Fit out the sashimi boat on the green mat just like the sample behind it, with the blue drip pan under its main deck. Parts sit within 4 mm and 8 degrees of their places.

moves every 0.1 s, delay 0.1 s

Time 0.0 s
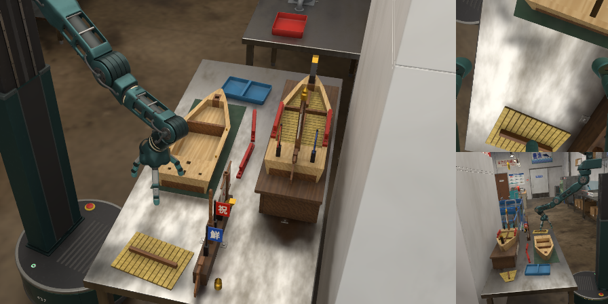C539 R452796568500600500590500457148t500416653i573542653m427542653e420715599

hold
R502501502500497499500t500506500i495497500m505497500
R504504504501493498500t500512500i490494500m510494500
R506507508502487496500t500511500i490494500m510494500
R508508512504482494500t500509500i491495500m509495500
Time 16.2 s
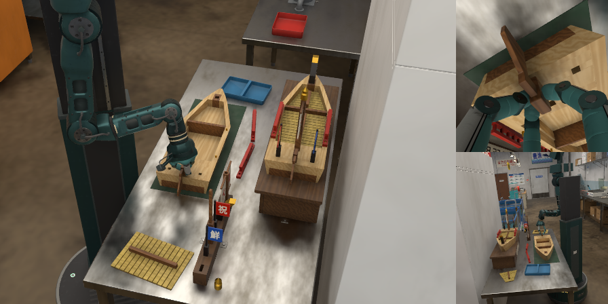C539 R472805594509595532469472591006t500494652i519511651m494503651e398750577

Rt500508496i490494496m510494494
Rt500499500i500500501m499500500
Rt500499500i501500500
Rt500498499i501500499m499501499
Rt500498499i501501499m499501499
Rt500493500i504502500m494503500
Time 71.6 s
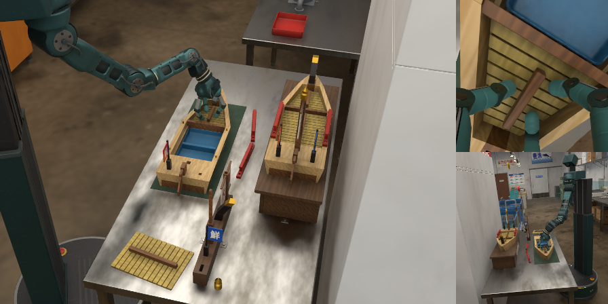C539 R488811682502600500403501523044t500470652i527516652m475514652e424749639

R500491500m498501500
R500481497500501500500i500500501
R500477486501505499500i498499500m501500500
R499479471501510498500
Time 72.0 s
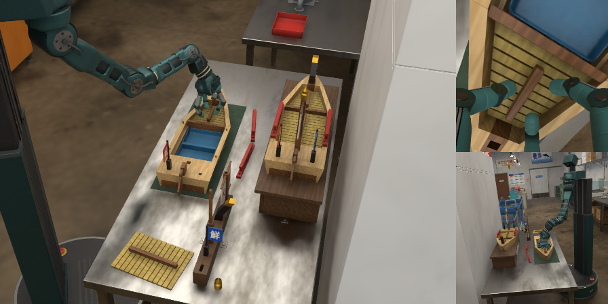C539 R488805680502600501403502526045t500470652i528516653m473515652e423751638

R498484455501514498500
R499488443501516498500
R499493437501517498500
R499495436501516498500
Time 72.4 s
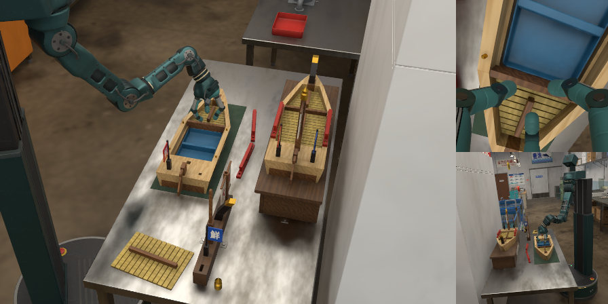C539 R488800661506600502410504544043t500470652i526515653m474515652e420757629

R498496435500516499500
R498496435500516499500
R497496435500515498500
R496496435500515498500
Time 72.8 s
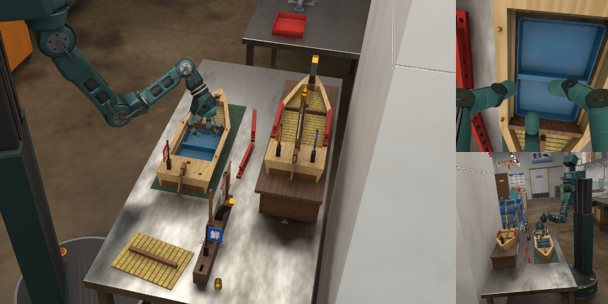C539 R488798630509600502425505566043t500470652i526515653m474515652e414765613

R496497436499516499500
R495497436499516499500
R492498436500516499500
R490500436500517500500
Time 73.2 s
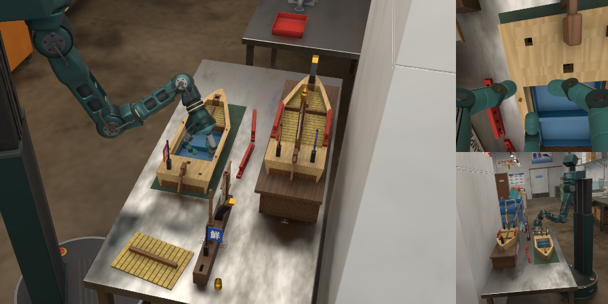C539 R486796602511599500442506582043t500470652i526515653m474515652e411767604

R486502437500518500500
R483504438500518500500
R478507440500519501500
R476509441500519502500
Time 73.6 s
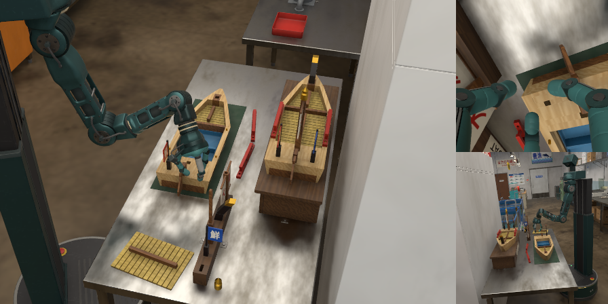C539 R479798575510599499466505594043t500470652i526515653m474515652e407769596

R474511442500520503500
R474512442500520503500
R474512443500520502500
R473512443500520502500
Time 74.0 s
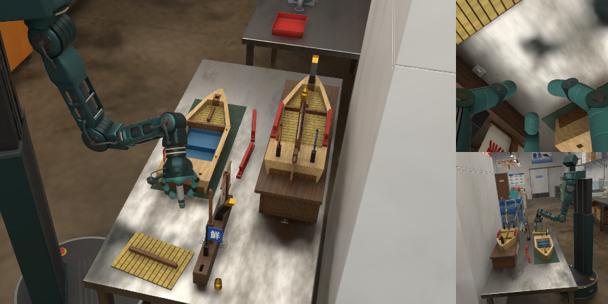C539 R469803550506600498495503600043t500470652i526515653m474515652e406769590

R472513443501521503500
R473514444501521503500
R475515450501519503500
R478515457501518502500
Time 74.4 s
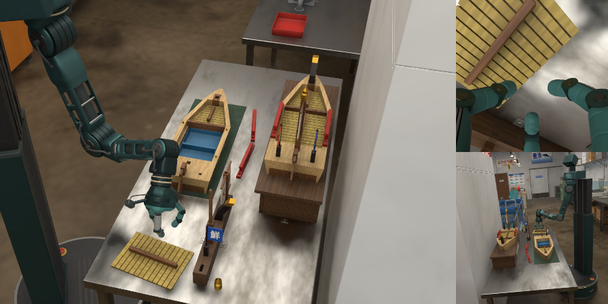C539 R457809527502600499525501597043t500470652i526515653m474515652e408767581

R484515469501515501500
R489514480501511501500
R495508490
hold
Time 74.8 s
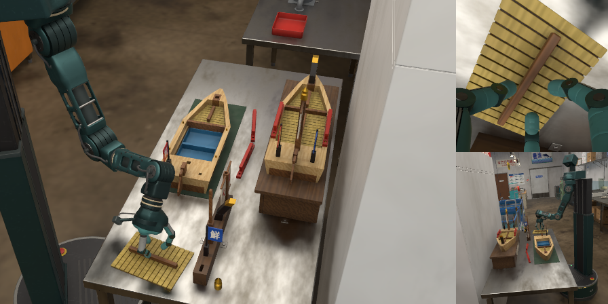C539 R452815517500600501540499592043t500470652i526515653m474515652e409765575

R501500500499500500500
hold
R500500501
R500501501
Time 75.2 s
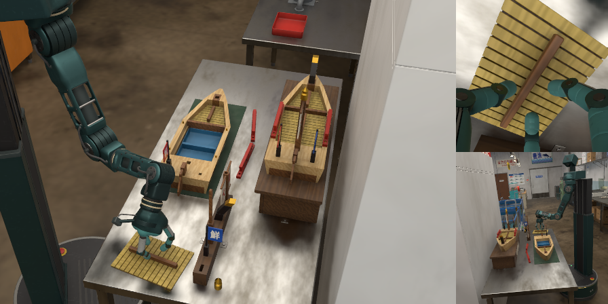C539 R452815517500600500540500592043t500470652i526515653m474515652e409765575

R502506500
R504512500
R503514500
R501514500
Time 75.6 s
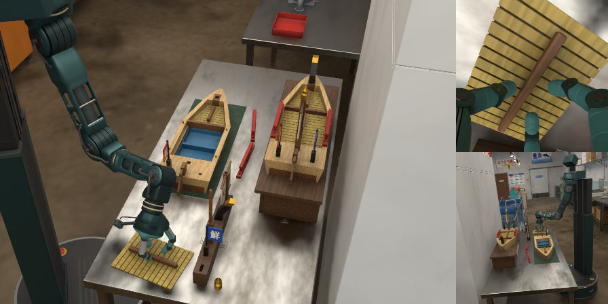C539 R453819517500600500540500592043t500470652i526515653m474515652e410765575

R500509500
hold
hold
Rt500502500i497498499m502499500
Rt500504500i495497499m504498500
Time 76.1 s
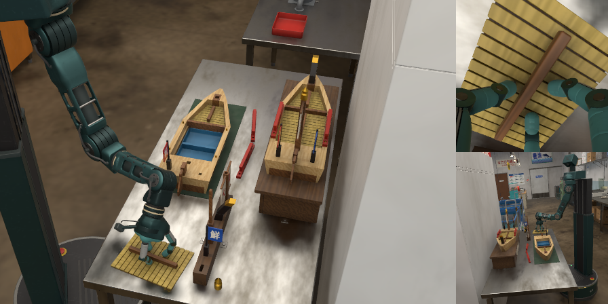C539 R453821517500600500540500592043t500471652i526515653m475515652e410765575

Rt500504500i495497500
Rt500504500m504498500
Rt500504500i496498500m504498500
Rt500504500i496498500m504498500
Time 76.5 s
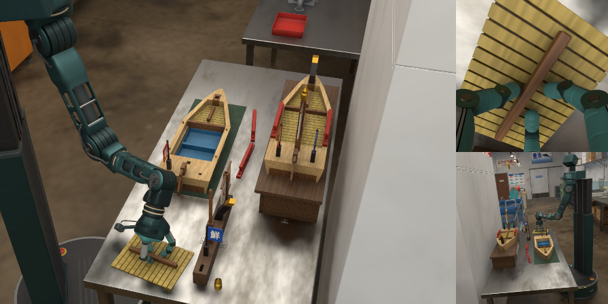C539 R453821517500600500540500592032t500476652i521512652m479512652e410765575

Rt500504500i496497500m504498500
Rt500499500i496498500m504498500
Ri496498500m504498500
Rt500498500i496497500m504498500
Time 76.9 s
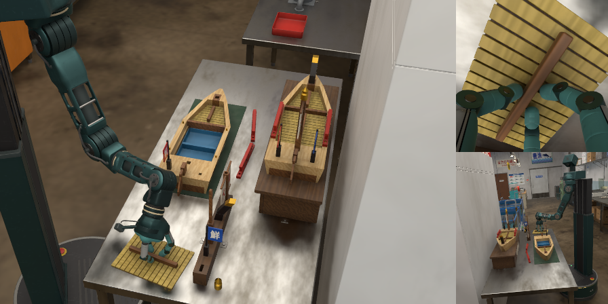C539 R453821517500600500540500592025t500478652i517510652m483510652e410765575

Ri496498500m504498500
Ri496497500m504498500
Ri495497500m504498500
Rm504498500
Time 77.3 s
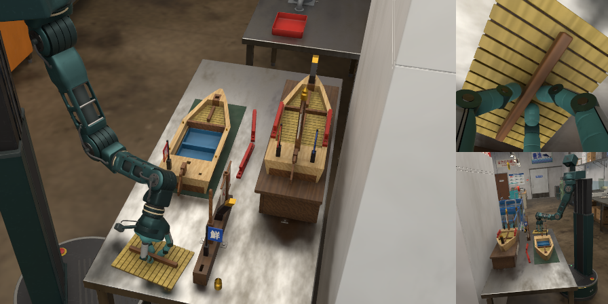C539 R453821517500600500540500592018t500476652i511507653m488507652e410765575

Ri495497500m504498500
Ri495497500m504497500
Ri500500499m504497500
Rm505497500
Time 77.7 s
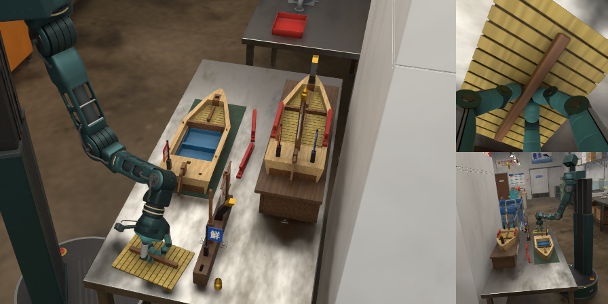C539 R453821517500600500540500592012t500476652i507504653m491505653e410765575

Rt500505498i493496496m506496496
Rt500517493i477487486m520489485
Rt500527485i466481472m530483471
Rt500529483i465480466m533481466
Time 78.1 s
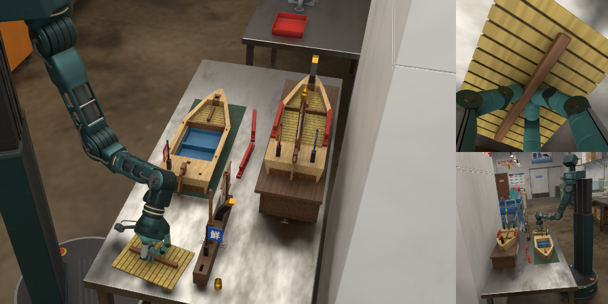C539 R453821517500600500540500592005t500480651i505503652m495503652e410765575

R500499500i465480466m534481467
R500493500
R500487500
R500483500
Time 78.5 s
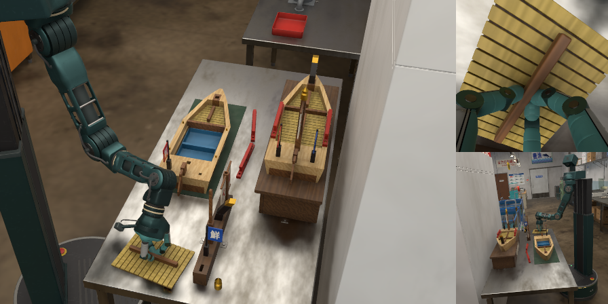C539 R453819517500600500540500592004t500481651i505503651m495503651e410765575

R500482500
R500483500
R500486500
R500492501
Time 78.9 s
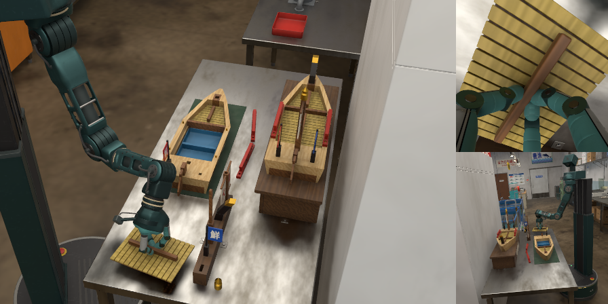C539 R453812517500600500540500592004t500481651i505503651m495503651e410764575

hold
hold
R500499500
R500498501500499500500
R501492505499495500500
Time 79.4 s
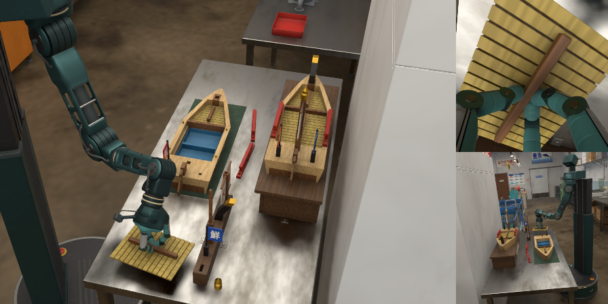C539 R453811517500600500540500592004t500481651i505503651m495503651e410764575

R503486512499491500500
R505478523498486500500
R507473534498482500500
R510469543497479499500
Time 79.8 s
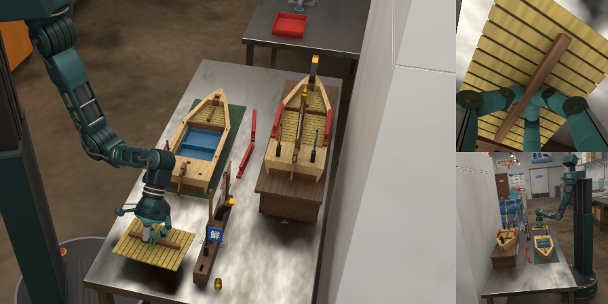C539 R455804524500600498525502597004t500481651i505503651m495503651e407767580

R513468548497477499500
R515468550497476498500
R518468550498477498500
R523470549498478497500
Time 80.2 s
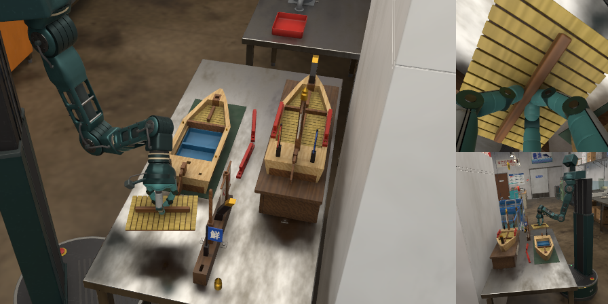C539 R460790544504600493492507599004t500481651i505503651m495503651e405769589

R527473548498478497500
R529479550498477498500
R531484551498477499500
R533491552498476500500
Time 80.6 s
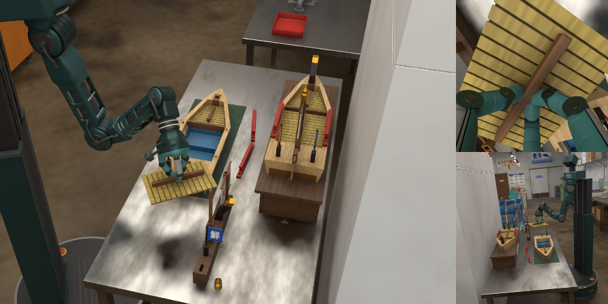C539 R471780566510599492460511591004t500481651i505503651m495503651e410768595

R533497552498476500500
R531502553498476500500
R528506555499476500500
R521511555500477501500
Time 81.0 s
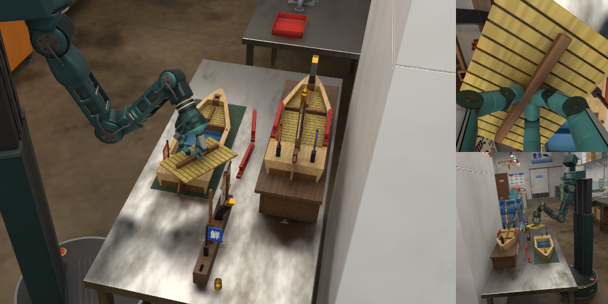C539 R484779588512599492431514571004t500481651i505503651m495503651e414766602

R515516557501479502500
R507520557502481503500
R500523556502483504500
R492525554502485505500
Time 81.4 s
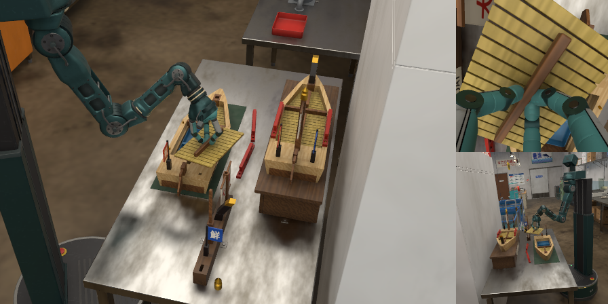C539 R489786613510599496412510547004t500481651i505503651m495503651e414766608

R486526551502487506500
R483525545502488506500
R483523537502490505500
R487519527501492504500
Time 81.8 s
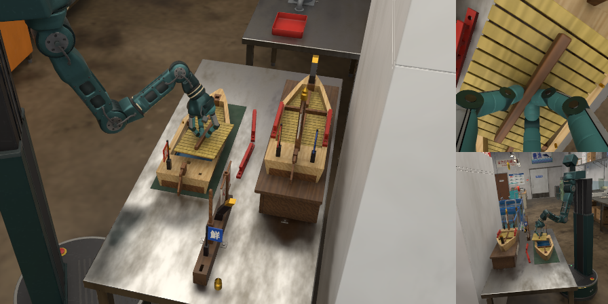C539 R482797633501600499404502529004t500481651i505503651m495503651e410766612

R491514518500494503500
R495507509
R498502502
R500500499501500500500
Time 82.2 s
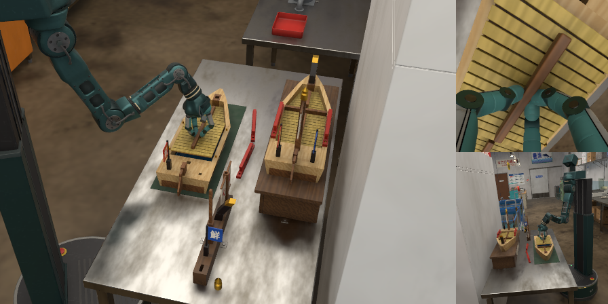C539 R478803640498600498403498522004t500481651i505503651m495503651e409767613

hold
hold
R500502500
R499505500500500499500
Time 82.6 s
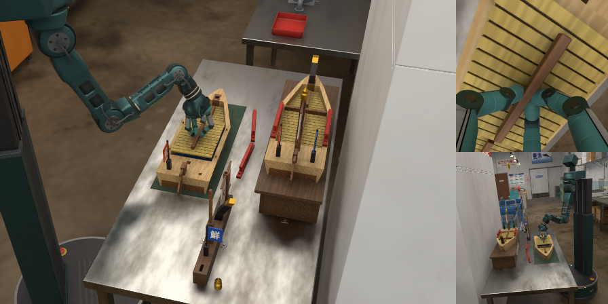C539 R479803640498600499403498522004t500481651i505503651m495503651e409767613

R499507500
R500508500
R500509500
R500510500
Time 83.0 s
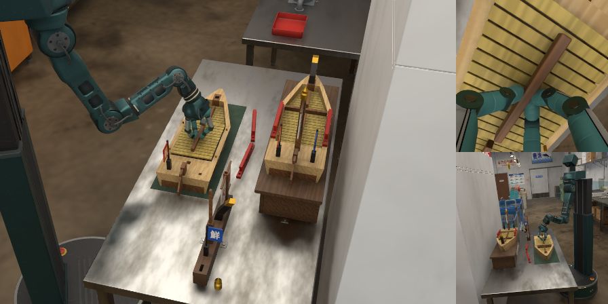C539 R478806640499600499403499522004t500481651i505503651m495503651e407767612

R500512500
R500512500
R500508500
R500503500
